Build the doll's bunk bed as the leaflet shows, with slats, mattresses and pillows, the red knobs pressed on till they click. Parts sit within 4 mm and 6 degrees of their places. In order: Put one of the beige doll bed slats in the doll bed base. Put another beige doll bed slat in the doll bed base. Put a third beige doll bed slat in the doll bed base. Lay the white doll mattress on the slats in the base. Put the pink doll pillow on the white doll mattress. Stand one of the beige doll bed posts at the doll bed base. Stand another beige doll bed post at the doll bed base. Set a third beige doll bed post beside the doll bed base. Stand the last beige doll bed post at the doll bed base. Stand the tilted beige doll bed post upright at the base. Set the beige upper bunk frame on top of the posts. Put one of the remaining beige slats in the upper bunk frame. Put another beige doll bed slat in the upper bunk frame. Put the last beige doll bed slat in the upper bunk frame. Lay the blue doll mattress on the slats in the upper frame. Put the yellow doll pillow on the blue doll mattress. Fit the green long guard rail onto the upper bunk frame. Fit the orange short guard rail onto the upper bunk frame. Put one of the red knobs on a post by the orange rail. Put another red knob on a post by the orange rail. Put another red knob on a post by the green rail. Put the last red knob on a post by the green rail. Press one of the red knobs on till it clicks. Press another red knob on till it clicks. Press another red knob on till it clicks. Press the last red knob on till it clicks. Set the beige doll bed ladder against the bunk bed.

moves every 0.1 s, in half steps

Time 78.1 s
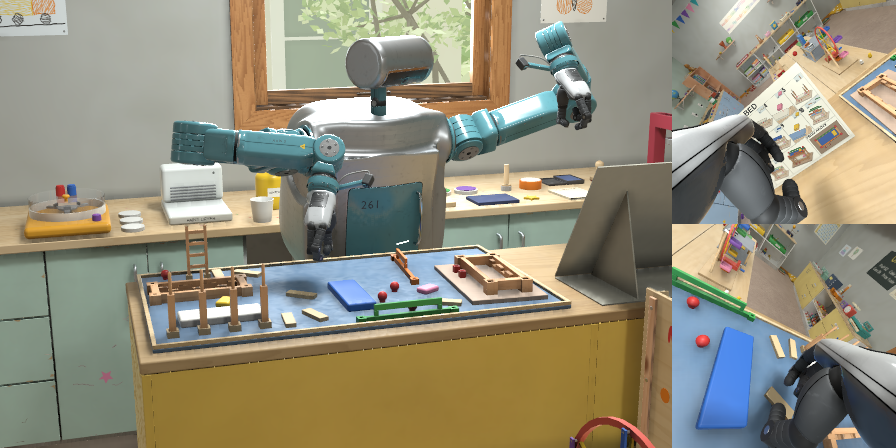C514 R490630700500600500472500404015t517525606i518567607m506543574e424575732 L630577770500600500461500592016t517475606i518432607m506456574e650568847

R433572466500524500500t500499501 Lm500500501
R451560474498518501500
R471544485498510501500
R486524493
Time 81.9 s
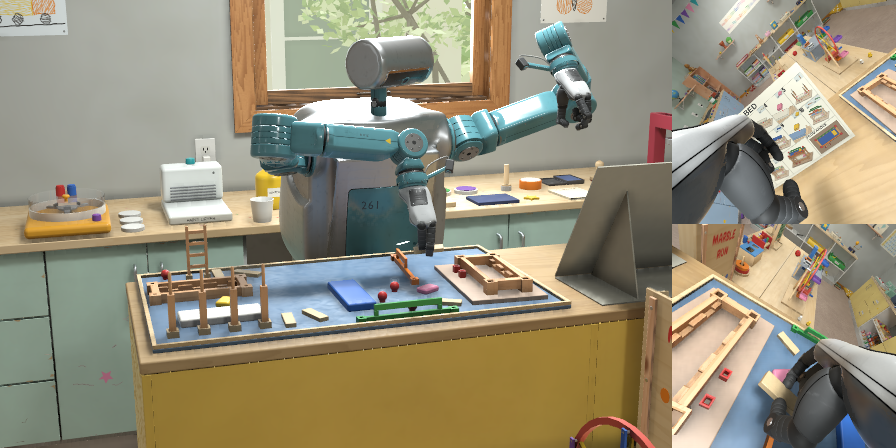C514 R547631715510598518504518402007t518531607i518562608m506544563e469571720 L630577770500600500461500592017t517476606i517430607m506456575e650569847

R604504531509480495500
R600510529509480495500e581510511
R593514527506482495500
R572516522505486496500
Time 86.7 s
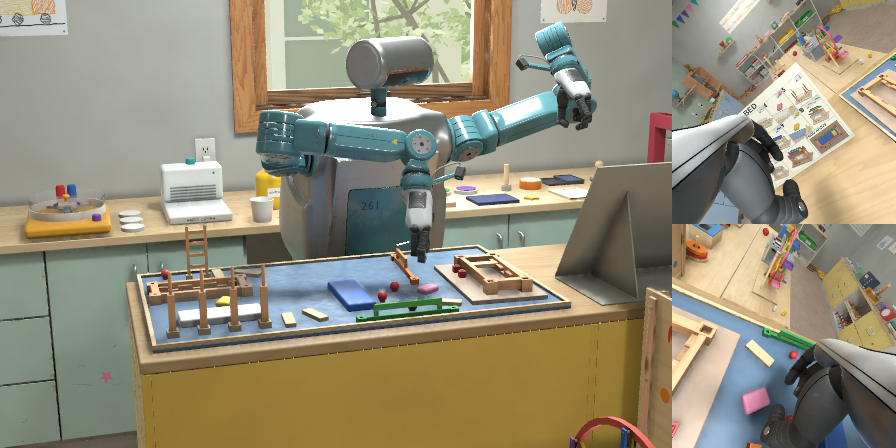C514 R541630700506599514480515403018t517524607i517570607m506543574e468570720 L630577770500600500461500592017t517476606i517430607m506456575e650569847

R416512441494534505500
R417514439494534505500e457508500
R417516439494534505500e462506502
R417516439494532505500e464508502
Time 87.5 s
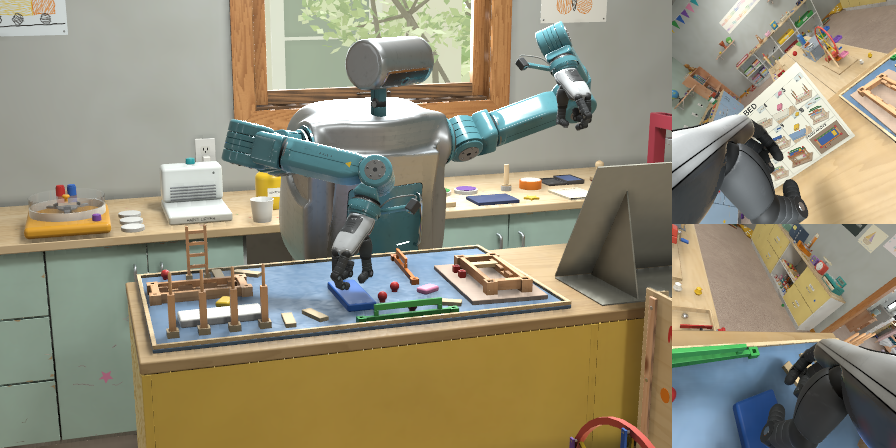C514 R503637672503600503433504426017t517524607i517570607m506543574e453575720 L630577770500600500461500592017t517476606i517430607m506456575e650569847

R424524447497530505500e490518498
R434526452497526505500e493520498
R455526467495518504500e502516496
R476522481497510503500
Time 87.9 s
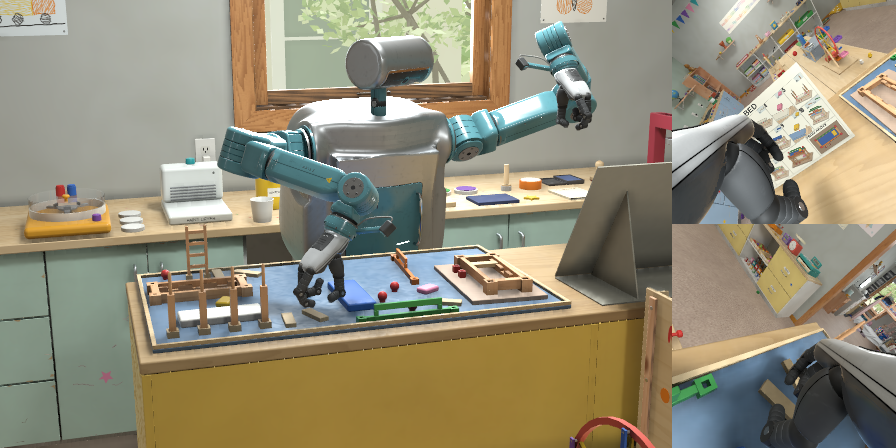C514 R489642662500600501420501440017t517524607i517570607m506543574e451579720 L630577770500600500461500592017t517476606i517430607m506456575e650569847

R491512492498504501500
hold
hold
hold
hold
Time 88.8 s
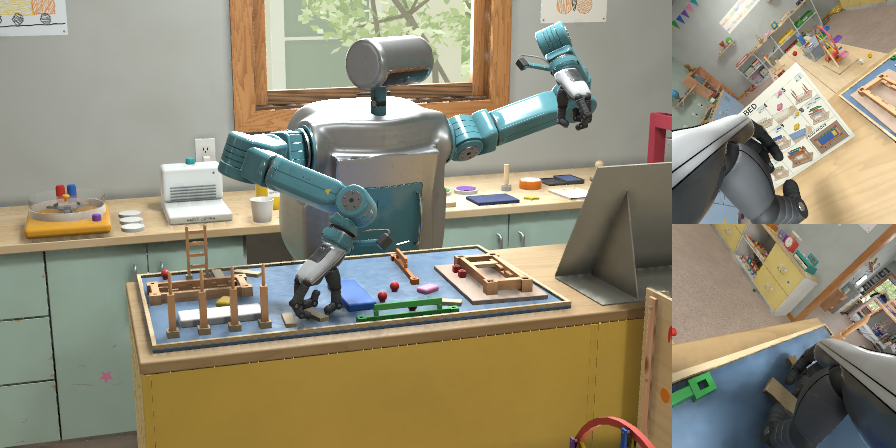C514 R488647662500600500419500441017t517524607i517570607m506543574e451581719 L630577770500600500461500592017t517476606i517430607m506456575e650568847

R500510500t500505500i500496501
Ri500495500
Ri501495500
Ri501495500
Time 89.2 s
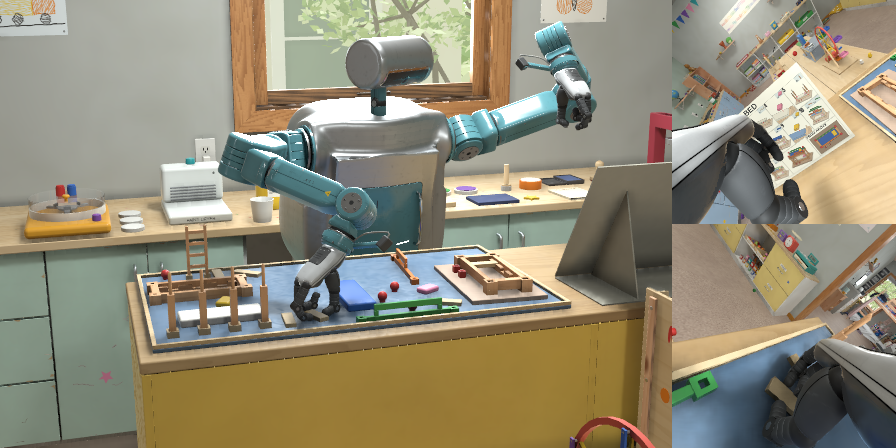C514 R488648662500600500419500441011t517529607i517566608m506543574e452582719 L630577770500600500461500592017t517476606i517430607m506456575e650568847

Rt501501499i501495500
Rt500502499i500495500
Rt500503500i500495500
Rt500500499i500499499
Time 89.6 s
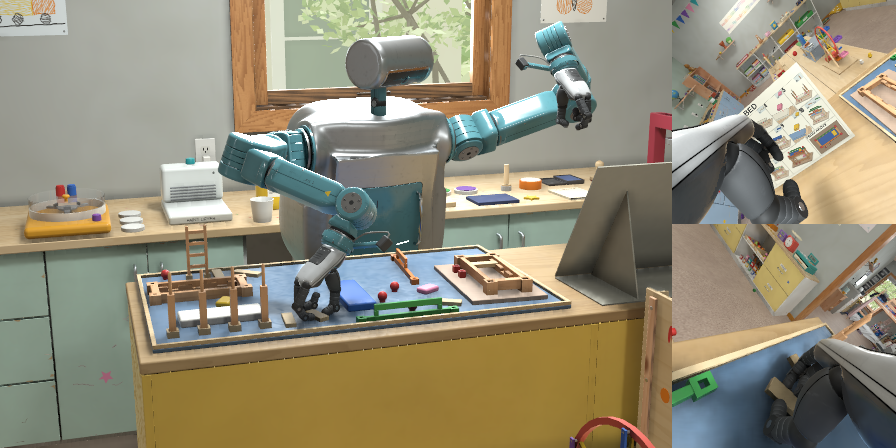C514 R488648662500600500419500441008t517530606i518562608m506543574e452582719 L630577770500600500461500592017t517476606i517430607m506456575e650568847

Rt501503498i501497498m500500498
R503496500t501506497i501494497m500500497
R503480500m500500497
R517460507497496500500t500506498i501492497m500500497
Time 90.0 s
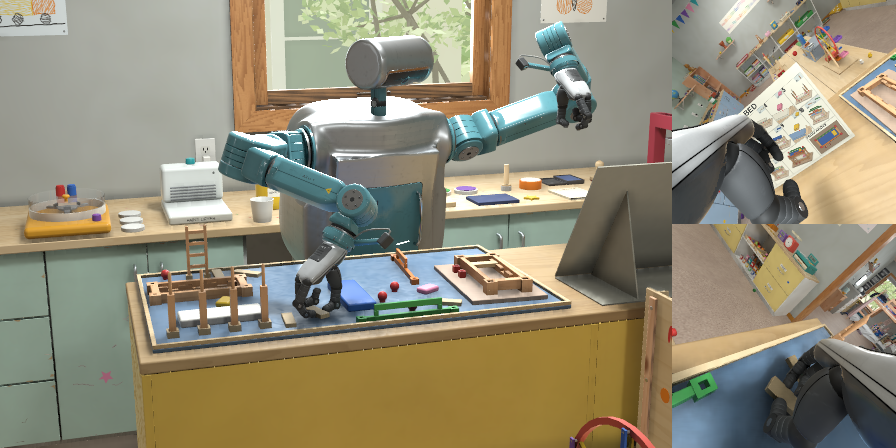C514 R488645662500600500419500441007t518531606i518562608m506543571e452581719 L630577770500600500461500592017t517476606i517430607m506456575e650569847

R539444517496486501500m500500497
R565442525494478502500t500507497m500500497e521464503
R584452532493472504500m500500497e531466502
R595466539493468504500e540476500
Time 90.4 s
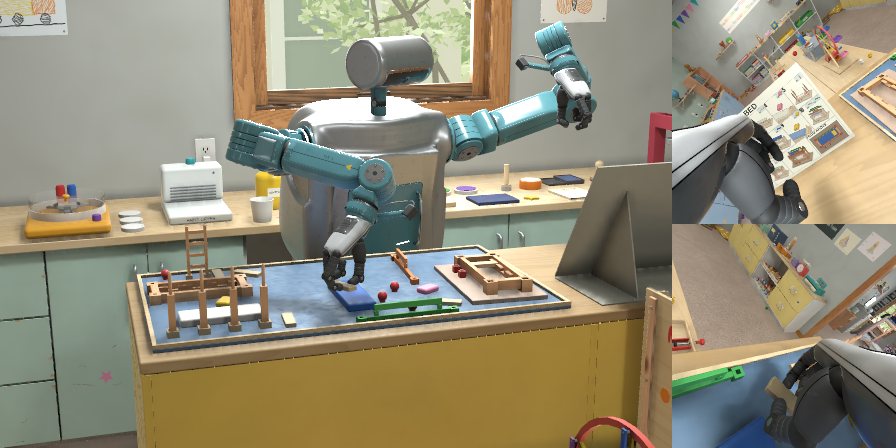C514 R503635668498600495430495428007t518531607i518562608m506544567e455575720 L630577770500600500461500592017t517476606i517430607m506456575e650569847

R601476542491466502500m500500497e547482499
R601482542491466502500e548484500
R602488543491464502500m500500497e551490500
R602492543490464501500e555492502
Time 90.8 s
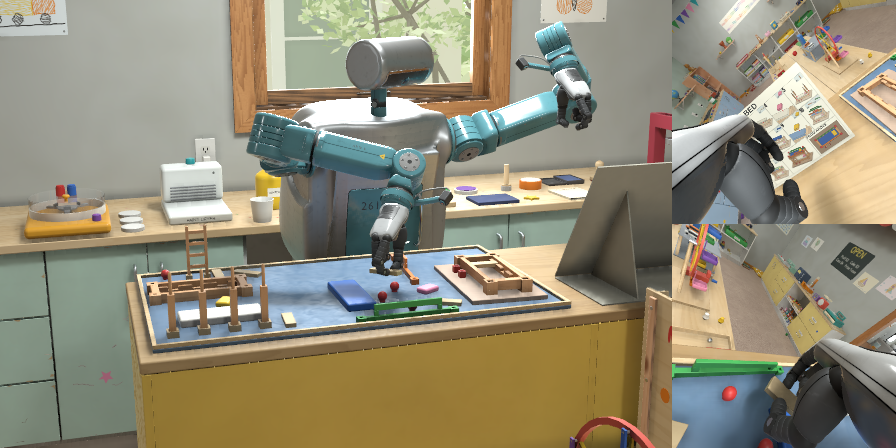C514 R524631676499599488451489413007t518531607i518562608m506544564e466571720 L630577770500600500461500592017t517476606i517430607m506456575e650569847

R601494542490466498500e555490505
R601496542490466498500m500501499
R601500542490464498500
R601502542490464498500
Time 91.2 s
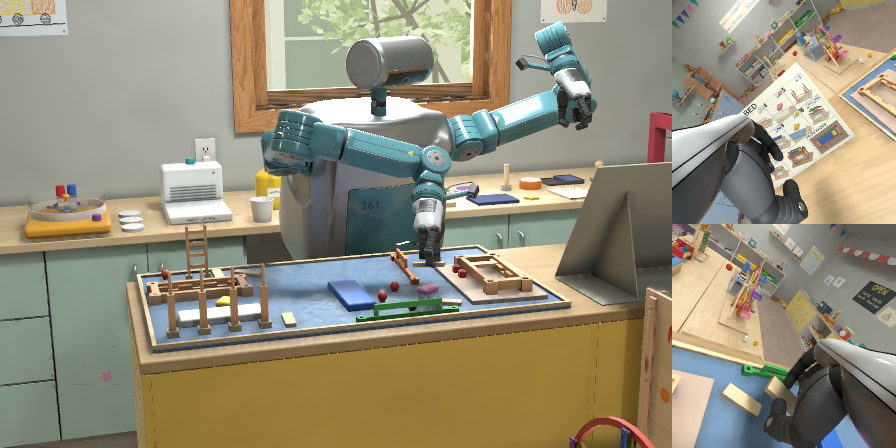C514 R546630685503598481475482405007t518531607i518562608m506544563e478571721 L630577770500600500461500592017t517476606i517430607m506456575e650569847

R599500543490464498500e557504511
R598502542490464498500e556498515
R599504540490464495500e556506515
R597508540492466494500e553512515
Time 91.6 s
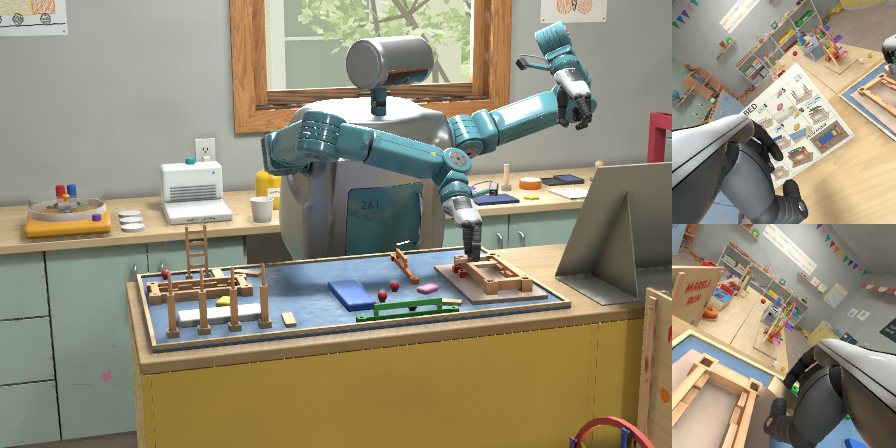C514 R568631694511596476499476403007t518531607i518562608m506544563e490571724 L630577770500600500461500592017t517476606i517430607m506456575e650568847

R590514538492468494500e547516514
R572518530493474495500e542514514
R546518518497484497500e525516507
R522514510499492498500
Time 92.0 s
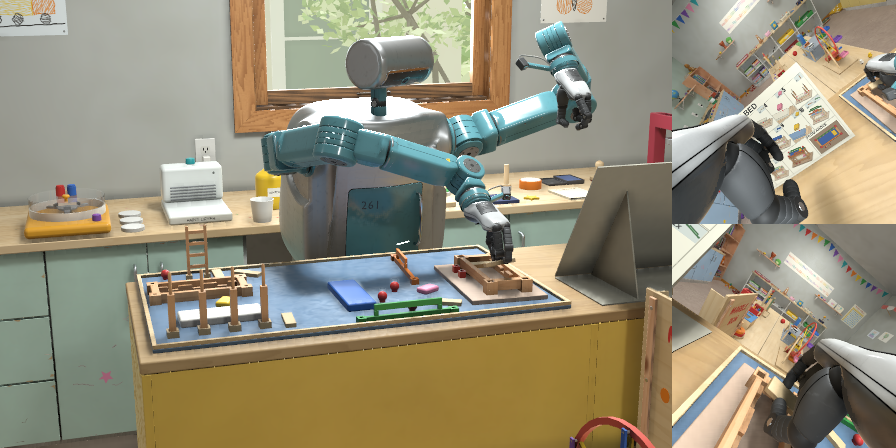C514 R581634699517595474514472405007t518531607i518562608m506544563e499574726 L630577770500600500461500592017t517476606i517430607m506456575e650569847

R508508503
hold
hold
hold
R497504497497494497500
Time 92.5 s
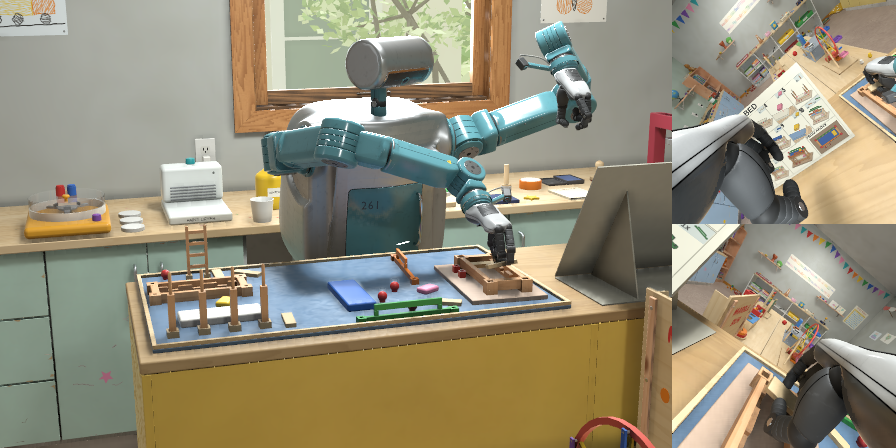C514 R582635699517595474515472405007t518531607i518562608m506544563e500575726 L630577770500600500461500592017t517476606i517430607m506456575e650569847

R497508497495490497500
R499514498
R500514500499498498500
R497512500
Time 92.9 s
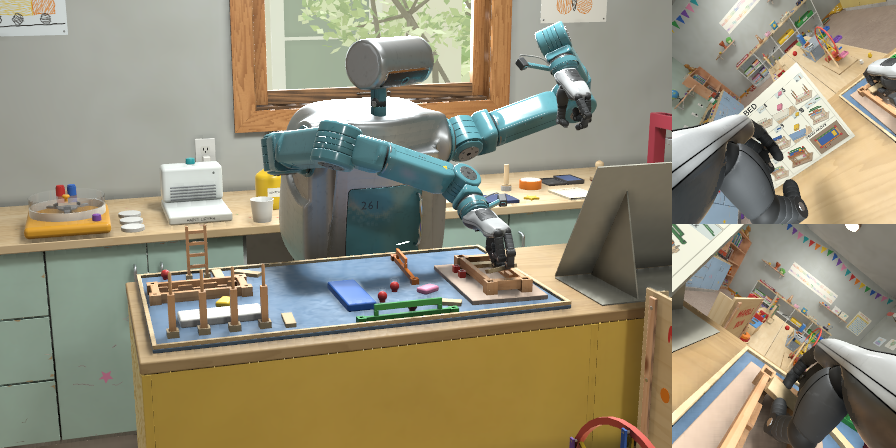C514 R581637699520594473518469407007t518531607i518562608m506544563e498577725 L630577770500600500461500592017t517476606i517430607m506456575e650569847

R494510500498500501500
R497514500498500513500t499506497
R501516502497500521500
R503514500496500520500
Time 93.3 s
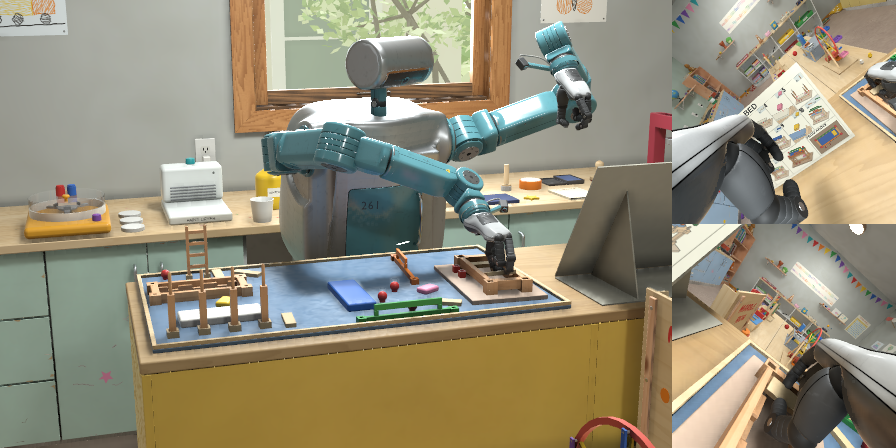C514 R581640699513595471521469407007t518531607i518562608m506544563e501578726 L630577770500600500461500592017t517476606i517430607m506456575e650569847

R502508499498500513500
R500504500
hold
hold
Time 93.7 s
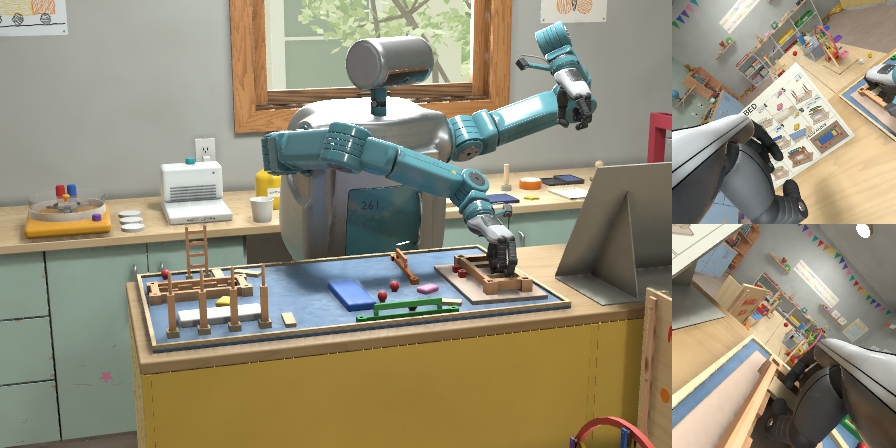C514 R581641699507595470522470407007t518531606i518562608m506544563e503578727 L630577770500600500461500592017t517476606i517430607m506456575e650569847

Rt500503499i501495498 L495496494
R500498500t500499500i500499500 L488494486500502500500
Ri500501500 L469504468500508500500
R500494500t500498500i500502500 L454518450500510500500
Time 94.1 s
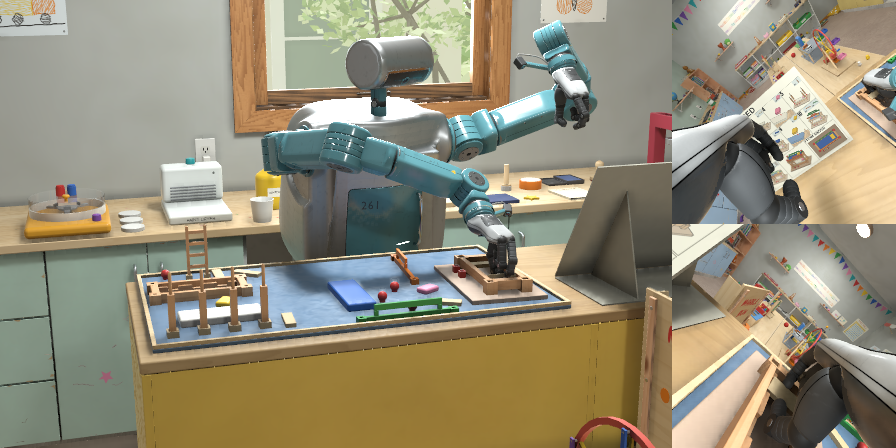C514 R581641699507595471522470407008t518530607i518562608m506544563e503578727 L628576768500600500462500593017t517476606i517430607m506456575e649567844

R497486500t500497500i500503499e497482503 L442534437500512500500
R490474498t500496501i500503500 L437542428500514500500
R468456491501500502500t499496500i499505500m500499504 L434548428500516500500
R442442482504500502500t499498500m500500506 L432550426498514501500e486484435
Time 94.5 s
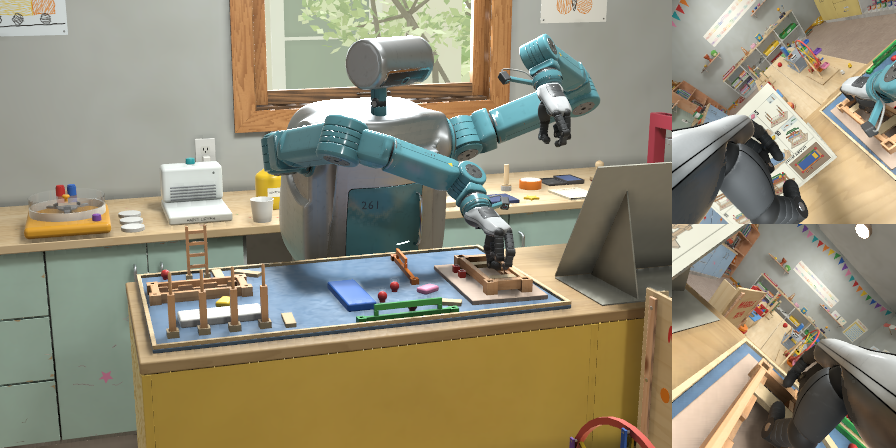C514 R578636698507595471523470407014t518526607i518566608m506544564e499573727 L614585753500600501473500596018t517476606i517430607m506456575e648563831

R418440476506500500500m500500507 L432550426498514501500i500501500
R404448473507500502500i500500499m500500506 L434550428498514501500
R397460471507500502500m500500505e390468485 L435552426498514501500
R394466471507498502500m500500504e387472493 L435554426499514498500
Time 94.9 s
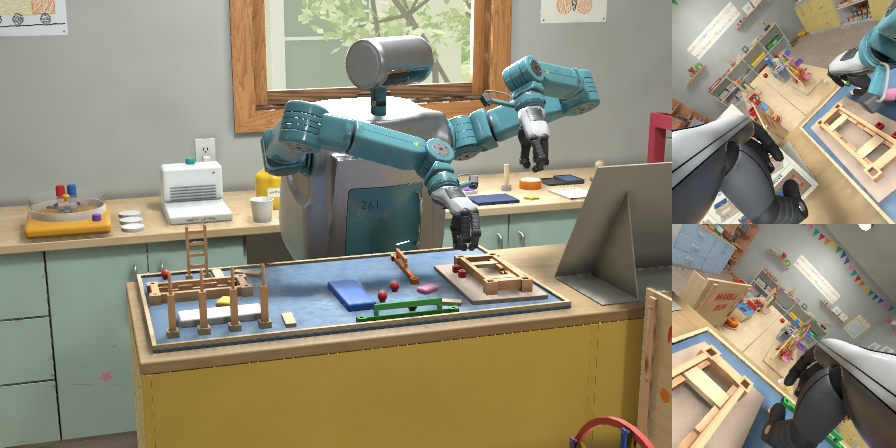C514 R561625693507596474523473406016t517525607i517568608m506544571e479565723 L602594739500600501482499598017t517476606i517431607m506456575e643561816

R391470470508500503500e388480500 L434552428499516498500
R390474469508500503500e386488507 L434552428498516501500
R390478469508500503500e386498513 L437554428498514501500
R390480469507500502500e390504520 L437554428498514501500
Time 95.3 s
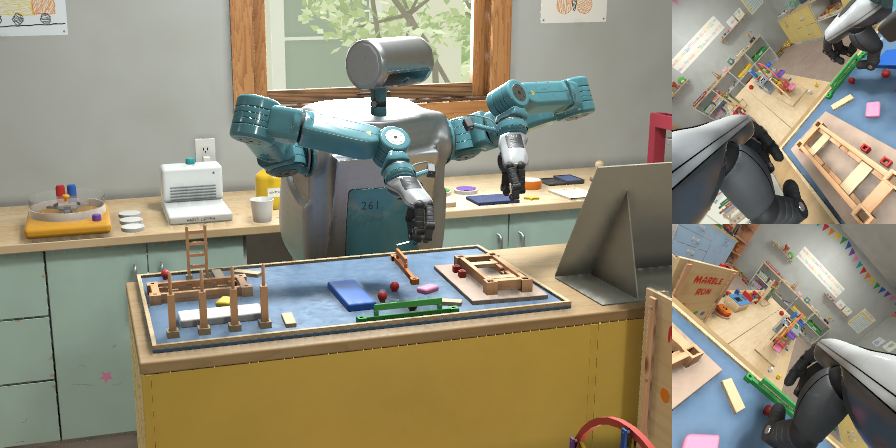C514 R535619687505598480524479405016t517525607i517568607m506544574e454563724 L586607722500600501494499600017t517476606i517431607m506456575e635564799

R390480469507500502500e393506527 L435552429497514500500
R390484469508500503500 L437554428497514500500
R390482469508500503500 L438554427497514500500
R390484469507500502500 L437556428500514500500e439534437
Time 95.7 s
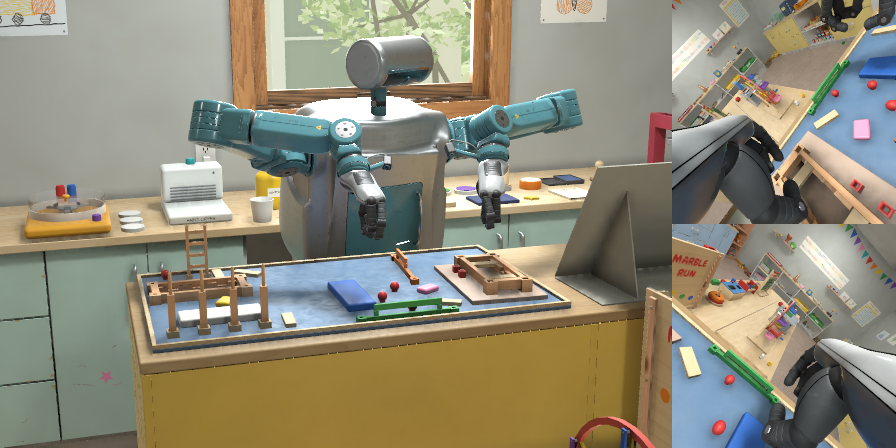C514 R512615680504599485525485404016t517525607i517568607m506544574e432566730 L572619707500600500504500600017t517476606i517431607m506456575e624569784

R390484469507500502500 L437556428500514500500e433530442
R387486469508500503500 L438556429497514500500
R389486470508500503500 L441558430497514500500
R390486469505500503500e449522539 L441558430497514500500
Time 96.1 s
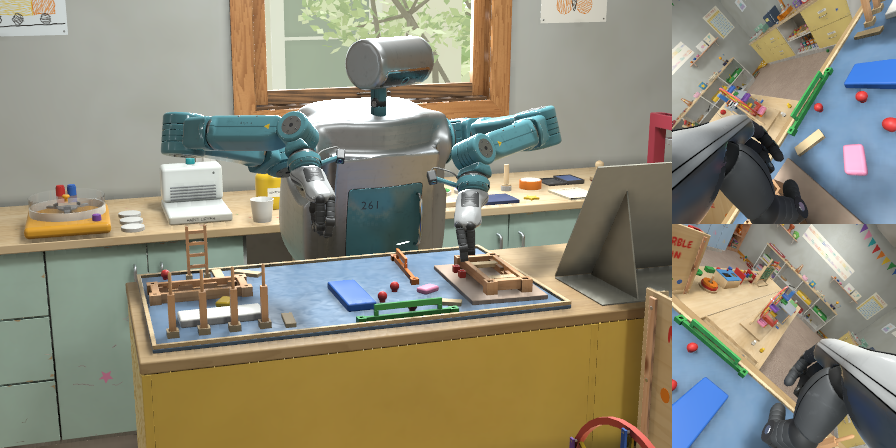C514 R488612674503600491525490404016t517525607i517568607m506544574e417573739 L558631692500600501515499599017t517476606i517431607m506456575e609578772

R390488469505500503500 L443556435497512500500
R390488469507500502500 L451554444497510500500e423562470
R389492467508500503500 L468544461e445560479
R390494469508498503500 L485532476499504498500e466546492
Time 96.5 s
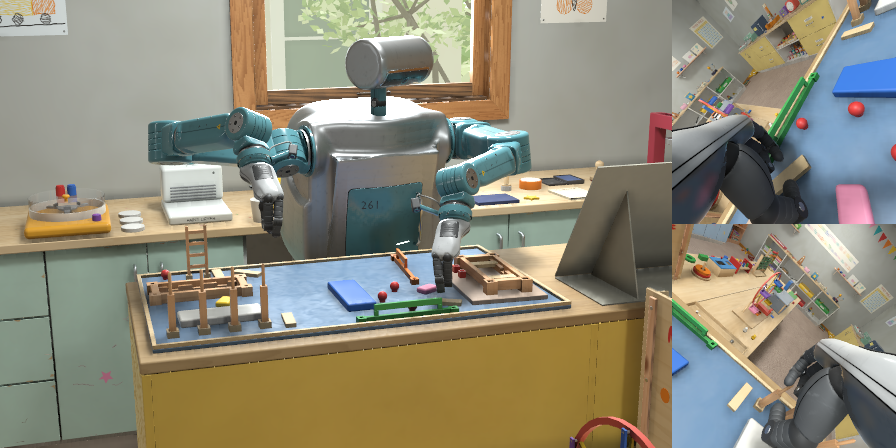C514 R464610668502600496525496403016t517525607i517568607m506544574e409578746 L548642681500600501522499598017t517476606i517431607m506456575e593590765

R396496472505500503500 L496516490
R405500474505500503500
R432508480
R460512488
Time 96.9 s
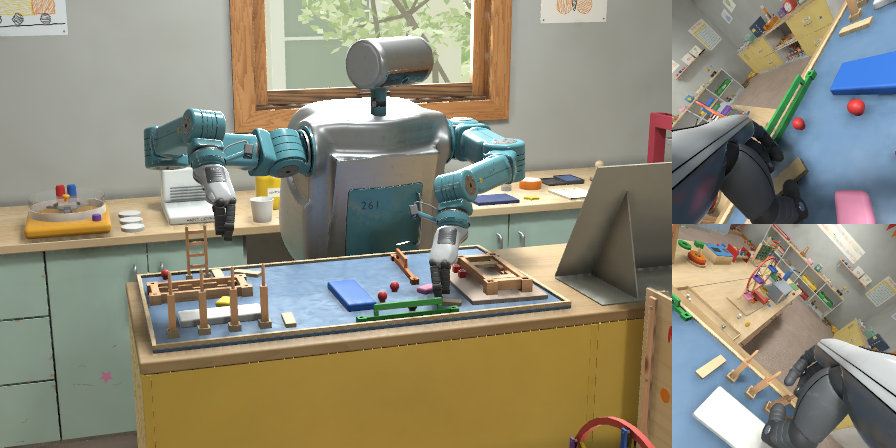C514 R446609663501600500526500403016t517525607i517568607m506544574e407580748 L547644680501600500523500597017t517476606i517431607m506456575e592593765

R482510495501500502500
hold
R500500500
hold
hold
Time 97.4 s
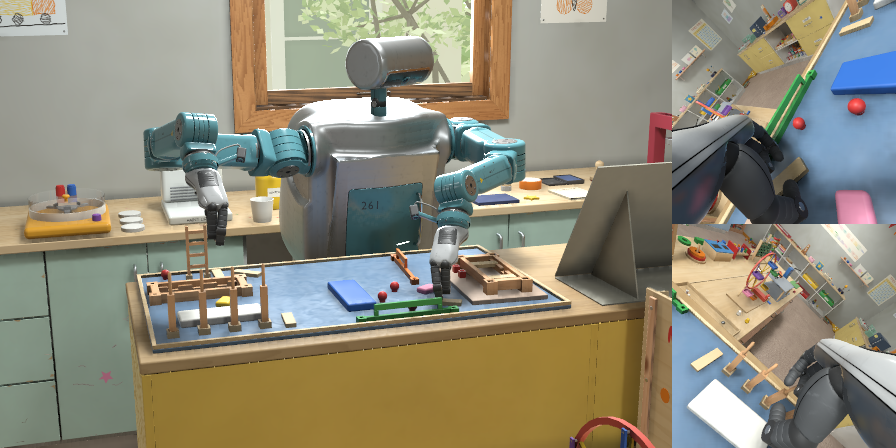C514 R443611662500600501526501403016t517525607i517568607m506544574e407581748 L547644680501600500523500597017t517476606i517431607m506456575e592593765

Rt501500501i500501503m500500501
Rt501494508i500509511m499500512
Rt501483516i502523517m498509532
Rt500470516i502532514m499538547
Rt499470509i505528506m501560539
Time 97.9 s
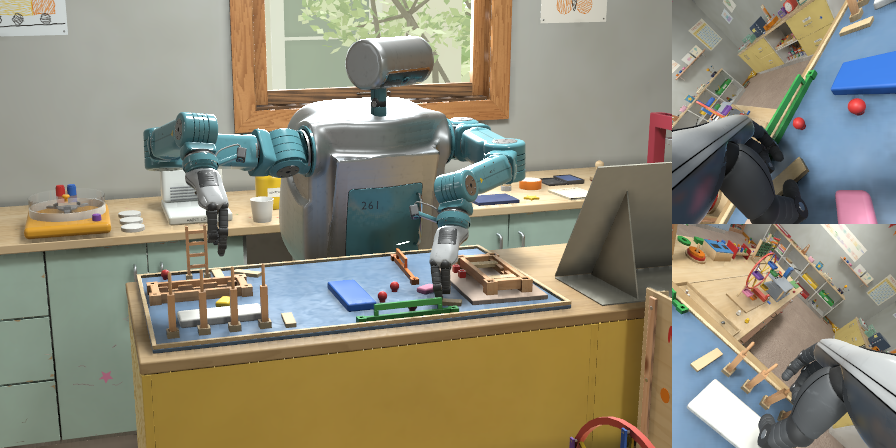C514 R443611662500600501526501403046t518510622i518591625m505552605e407581748 L547644680501600500523500597017t517476606i517431607m506456575e592593765

Ri506515500m502554520
Rt498491499i505505499m502527503
Rt498496499m501511499
Rt499497499
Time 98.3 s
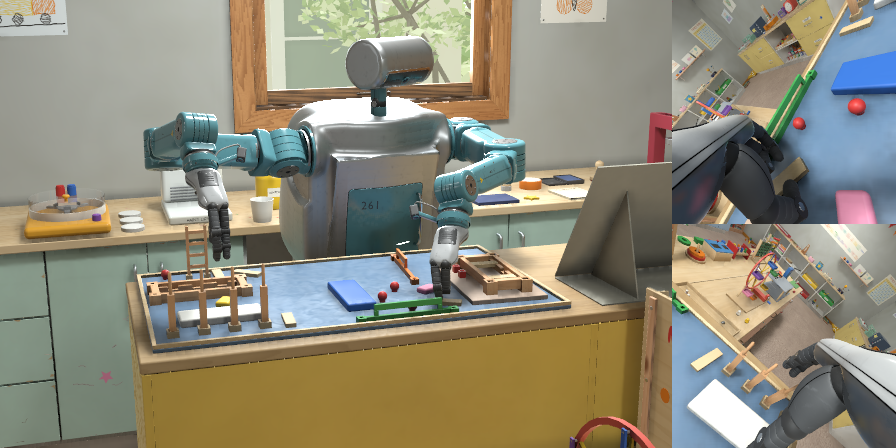C514 R443611662500600501526501403096t516490624i524605624m507603625e407581748 L547644680501600500523500597017t517476606i517431607m506456575e592593765

Rm500504500
R500506500t500507501i500495501m500492500 L500506500
R500520500t500511501i500489501m500488500 L500514500
R500544500t500511501i500487501m500488500 L500518500501500502500
